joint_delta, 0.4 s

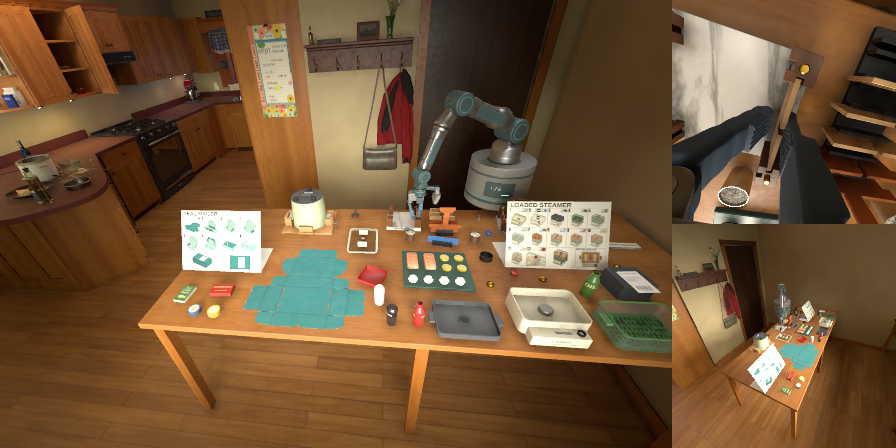R joints 49 58 100 0 22 -61, 384 -406 838, -1 1 -100, -20 98 1, 16. Torso joints 318. Base. Camera 1851 -239 1730, -76 -36 -55, -38 92 -7

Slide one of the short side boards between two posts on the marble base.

R498461534500505502500 B500500500
